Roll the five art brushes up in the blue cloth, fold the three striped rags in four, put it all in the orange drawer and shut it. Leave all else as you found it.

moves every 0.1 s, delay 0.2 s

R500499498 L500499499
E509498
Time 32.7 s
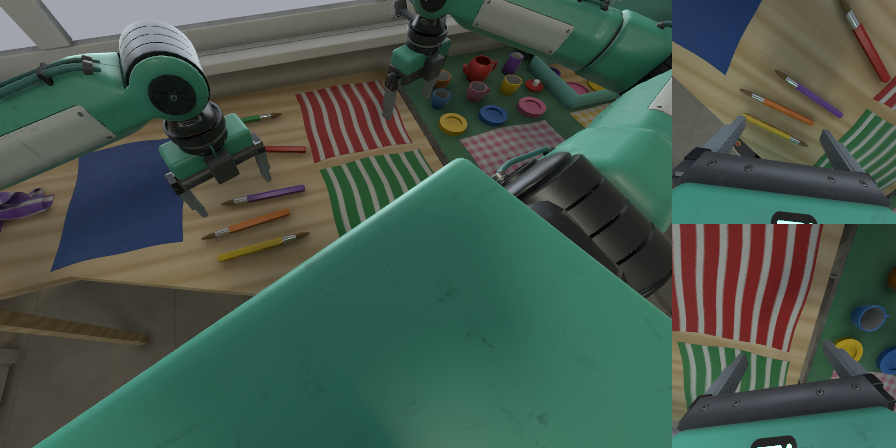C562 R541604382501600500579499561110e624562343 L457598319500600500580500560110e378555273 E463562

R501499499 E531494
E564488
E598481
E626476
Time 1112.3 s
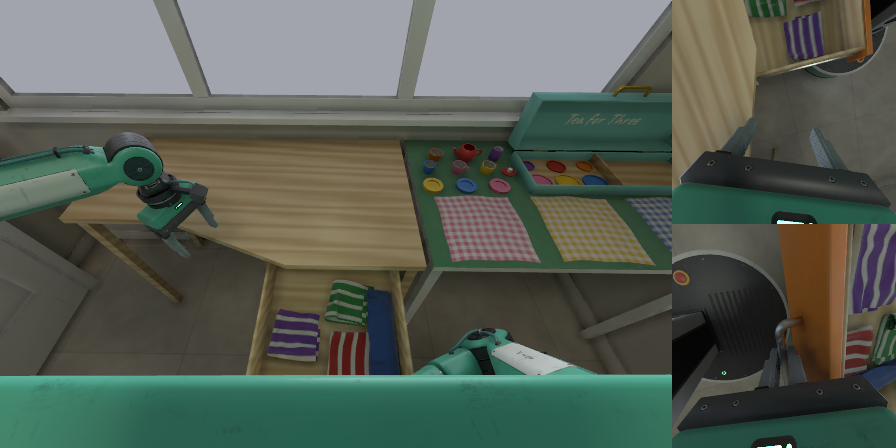C552 R495688258500597526500474597012e579646281 L424626339513599494458500409079e349558281 E500552

hold
hold
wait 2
R501500503
R501500507501499500500
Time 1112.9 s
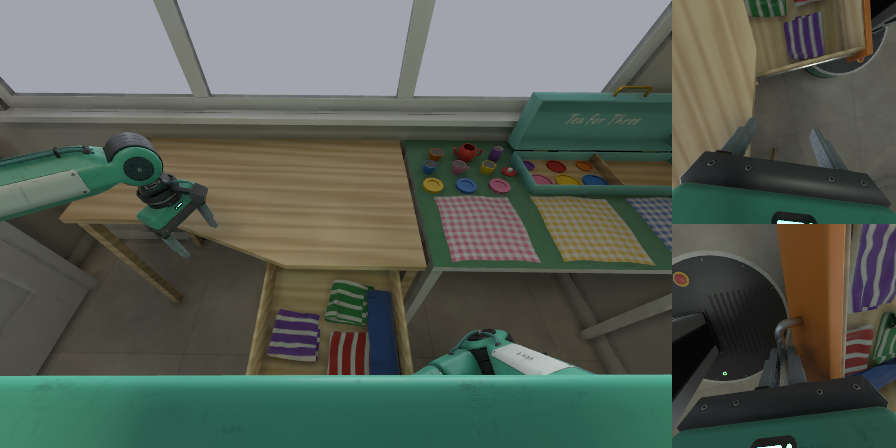C552 R495688259500597526501474597012e579646281 L424626339513599494458500409079e349558281 E500552

R501500513502499500500
R501500519503499500500
R501500523503499500500
R501500524504499500500
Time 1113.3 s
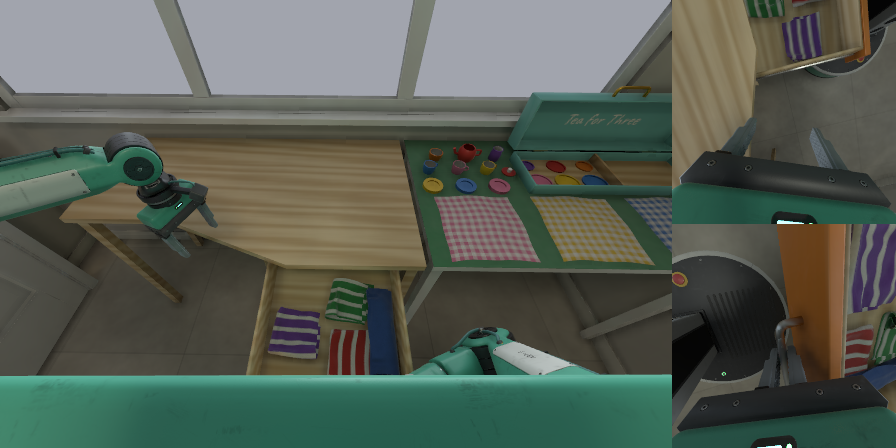C552 R495688262500597526500474597012e580645283 L424626340513599494458500409079e349558282 E500552

R501500526504499500500e503491516
R501500528504499500500
R501500530504499500500
R501500531504499500500
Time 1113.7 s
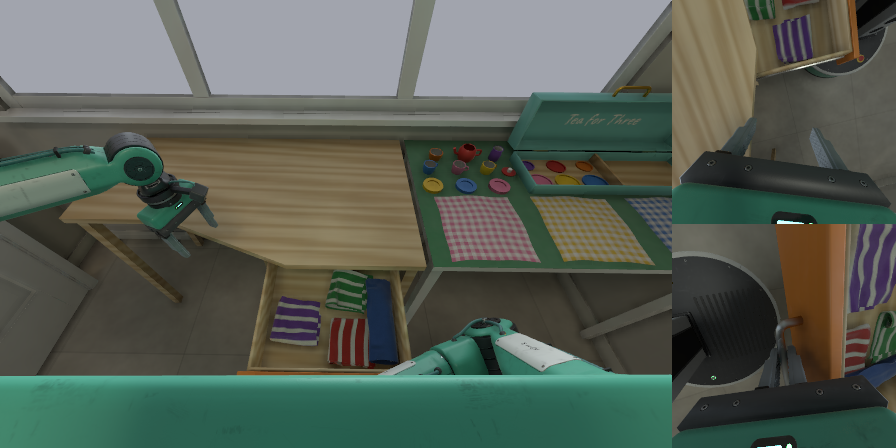C552 R495688272501596530501470596012e581643288 L424626340513599494458500409079e349558282 E500552

R501500531504499500500
R501500531505499500500
R501500531505499500500
R501500530504498500500
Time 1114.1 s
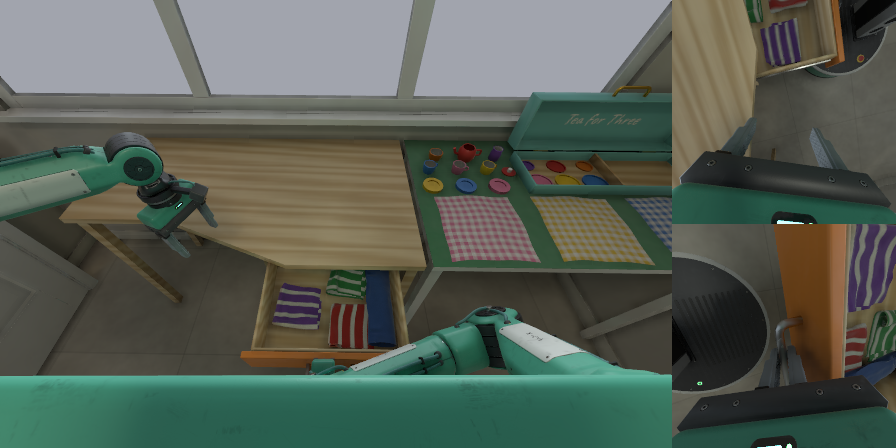C552 R495689282501594533501467594012e583640292 L424626340513599494458500409079e349558281 E500552

R501500529504498500500e503489515
R501500527504499500500e503490514
R501500525504499500500
R501500523
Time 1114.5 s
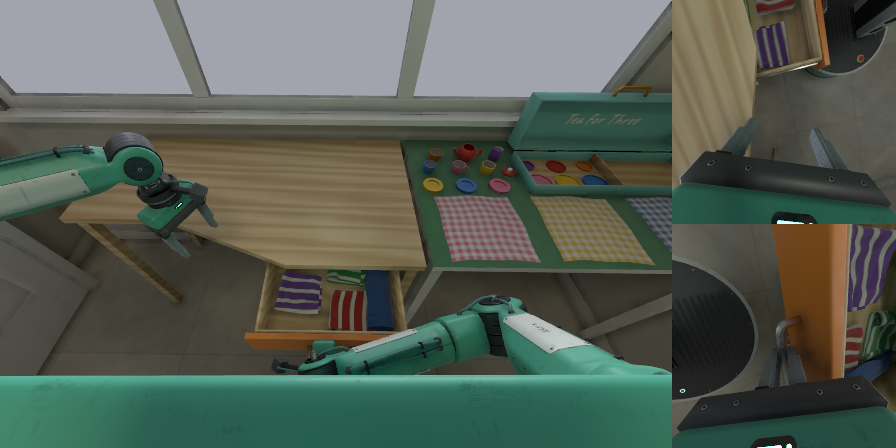C552 R495688293500593537500463593012e584636296 L424626339513599494458500409079e349558281 E500552

R501500520503499500500
R501500517503499500500
R501500513
R501500510
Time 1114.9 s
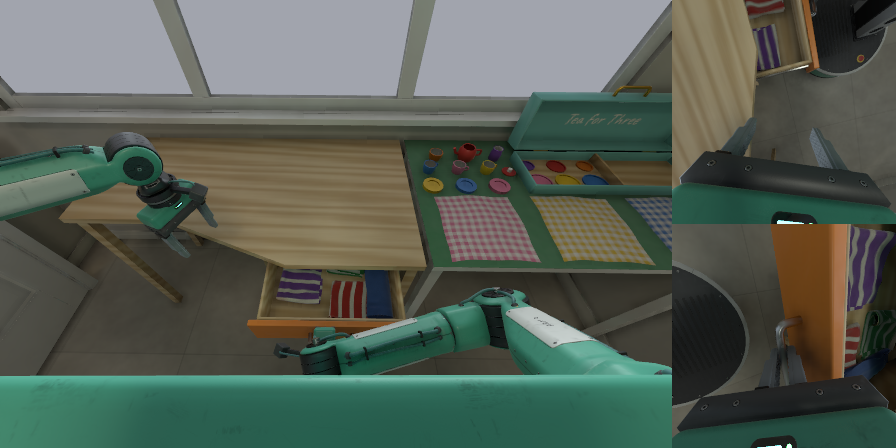C552 R495689299501592539500461592012e585634299 L424626339513599494458500409079e349558281 E500552

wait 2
L501499499
hold
R500500505502499500500
R500500508503499500500
R500500512505498500500
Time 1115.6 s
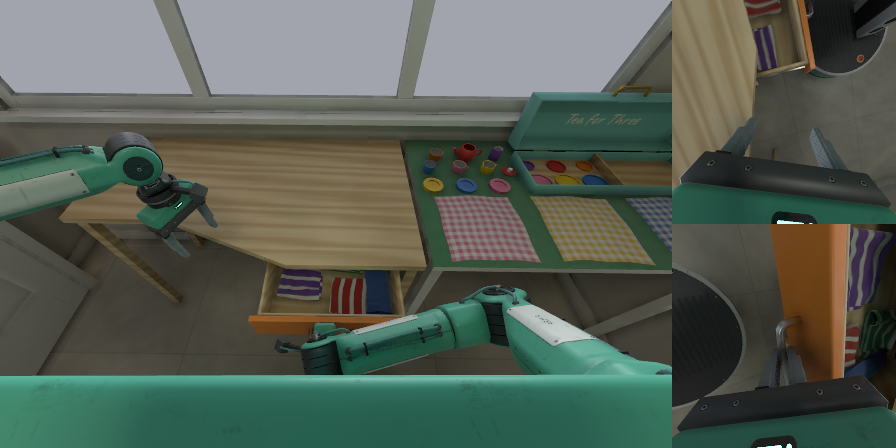C552 R495689300500592539500461592012e585634299 L424626339513599494458500409079e349558281 E500552

R500500516506498500500
R500499520508498500500
R500499523509498500500
R500499524509498500500
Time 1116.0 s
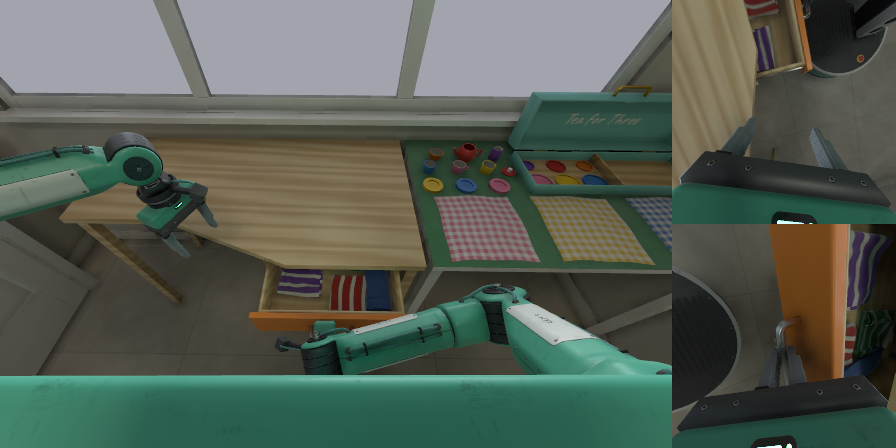C552 R495689304500590544500456590012e585633300 L424626339513599494458500409079e349558281 E500552

R500499524510498500500e500492509
R500498525511498500500
R500498526511498500500
R500498525510498500500
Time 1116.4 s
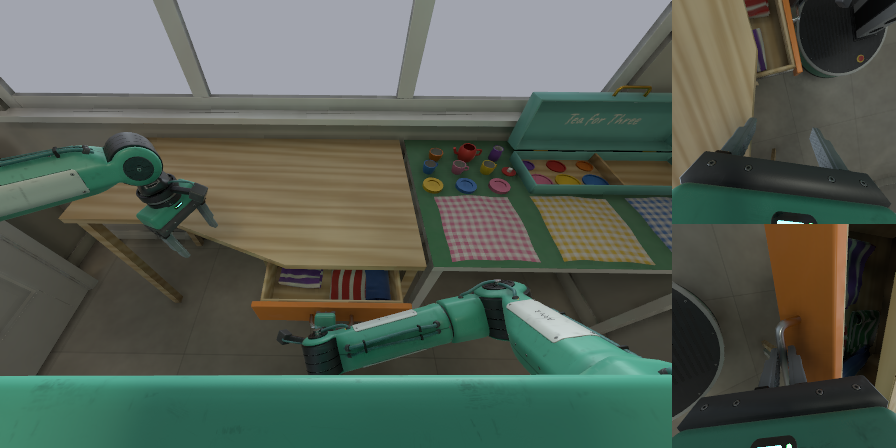C552 R495689312500584555500445584012e585631303 L424626339513599494458500409079e349558281 E500552

R499497523510498500500
R499497522510499500500
R499497521510499500500
R499497520510498500500
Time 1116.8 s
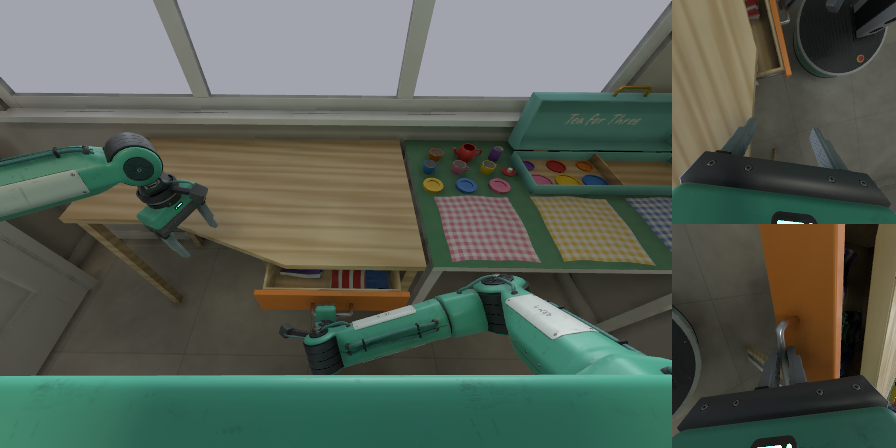C552 R495689321500576565499435576012e584630304 L424626339513599494458500409079e349558281 E500552

R499496520510498500500
R499496521510498500500e497494508
R499496521511498500500e497494508
R499496520511498500500
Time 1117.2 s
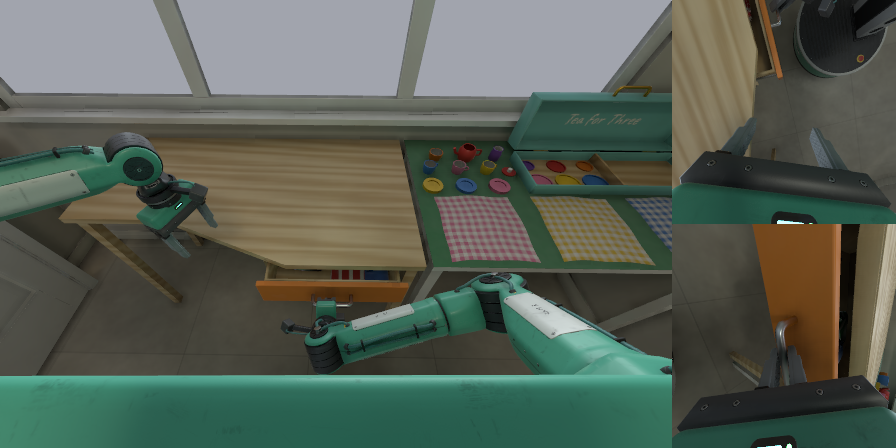C552 R495689327500568573500427568012e584629305 L424626339513599494458500409079e349558281 E500552

R499496518510499500500
R499495518509499500500
R499495516508498500500
R499495515507498500500
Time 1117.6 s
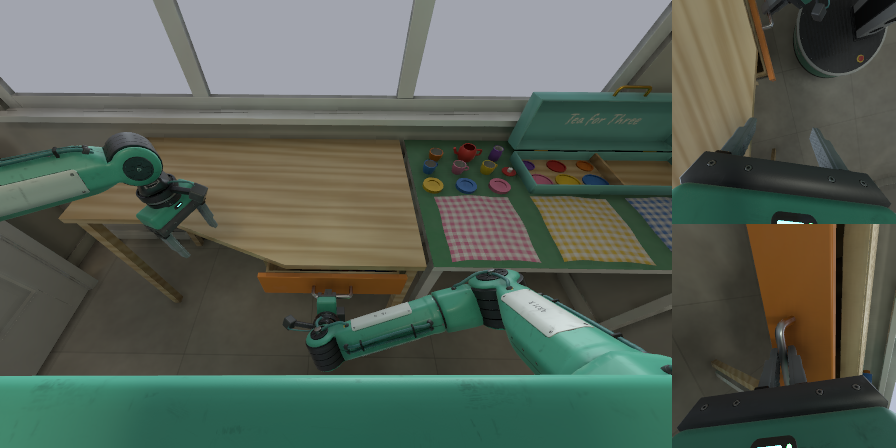C552 R495688335500557582500418557012e582629306 L424626339513599494458500409079e349558281 E500552

R499496511506499500500
R499496509505499499500
hold
hold
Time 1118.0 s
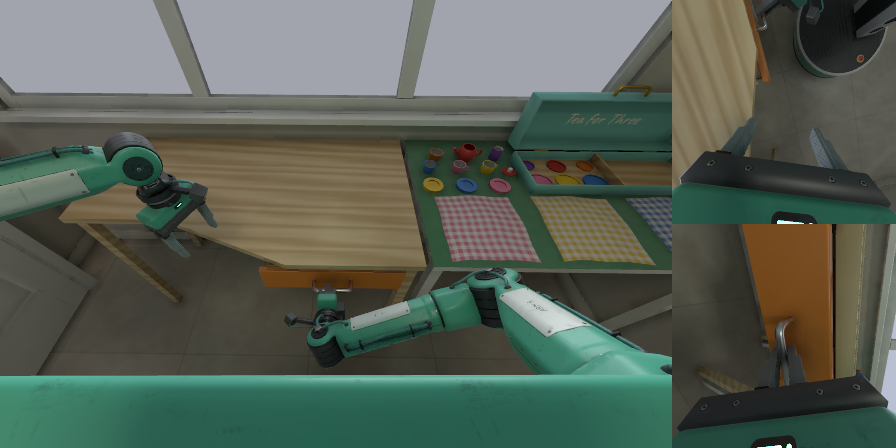C552 R495688338499552585500415552012e582629306 L424626339513599494458500409079e349558281 E500552

hold
R499496505
hold
R499496507
R499496508
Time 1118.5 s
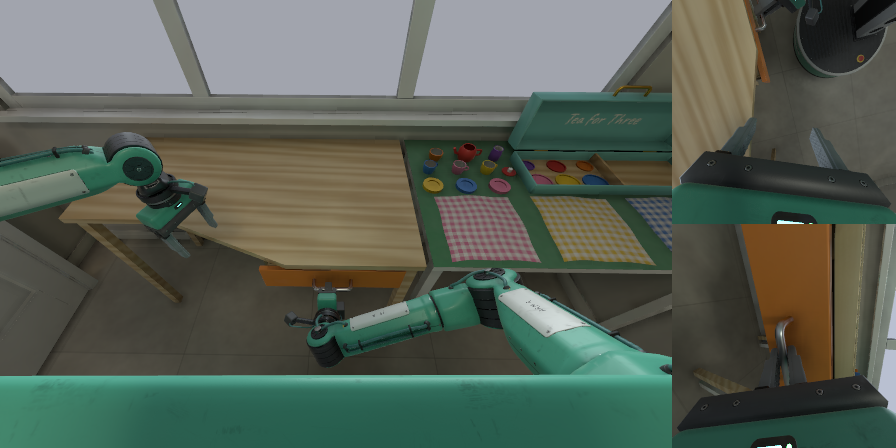C552 R495688338499551586500414551012e582629306 L424626339513599494458500409079e349558281 E500552

R499496509
R499495509
R499495510502499500500
R499495511
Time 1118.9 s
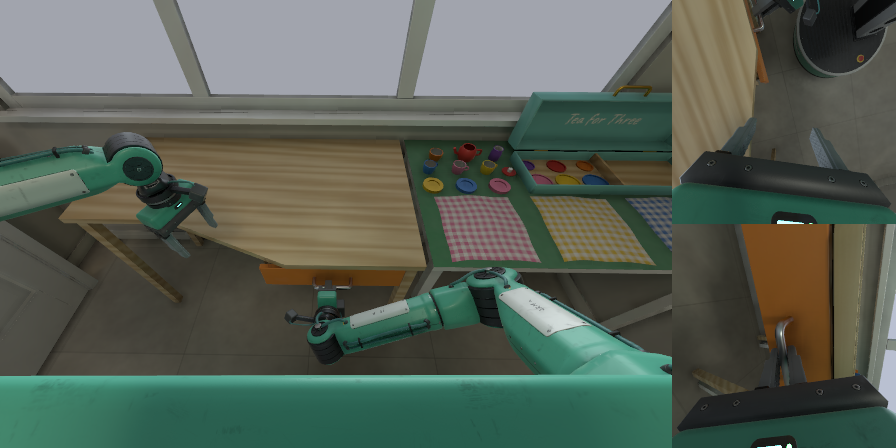C552 R495688340499551586500414551012e582628306 L424626339513599494458500409079e349558281 E500552

R499495511
R499495510
R498495510e497494507
R498495510
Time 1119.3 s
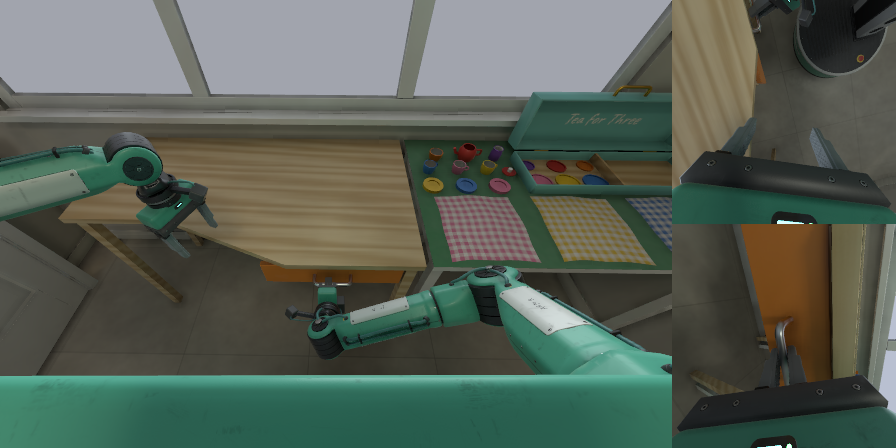C552 R495688343499551586500414551012e582628307 L424626339513599494458500409079e349558281 E500552

R498494510
R498494509502499499500
R498494510
R498494510
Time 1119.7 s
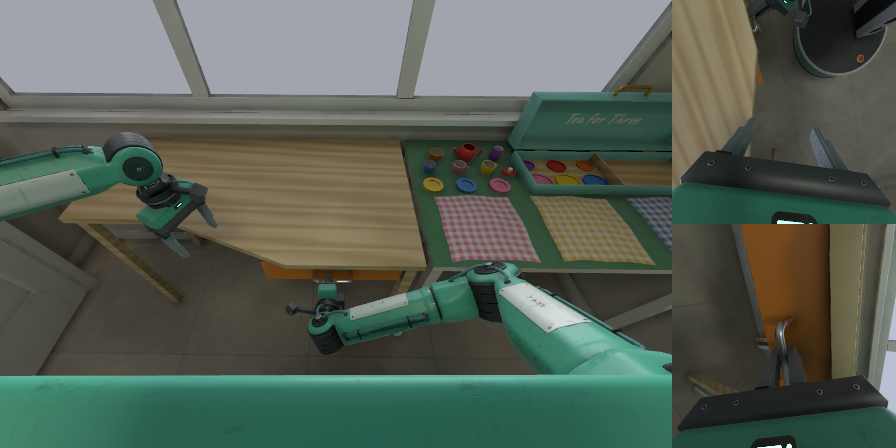C552 R495688345499551586500414551012e581626308 L424626339513599494458500409079e349558281 E500552

R498494512503499500500
R498494514
R499493515
R501499500500500500500
